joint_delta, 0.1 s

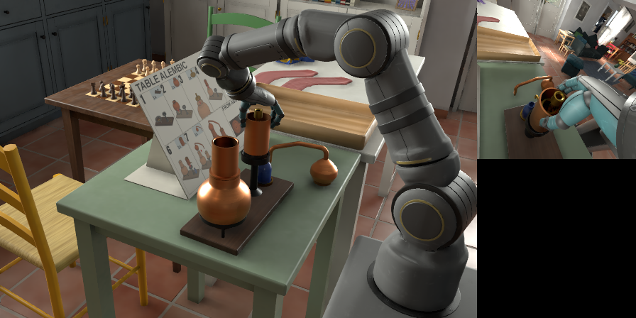R joints 16 27 2 86 -40 83 146, 452 -233 202, 19 -25 -95, -80 -60 0, 51, tips 13 9 105, 20 73 105, 5 73 105. Torso joints 505. Base. Camera 86 676 645, 36 -80 -48, -90 -43 4

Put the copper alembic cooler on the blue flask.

R503510506513491484520485t502520497i499490500m500490499 B500500500
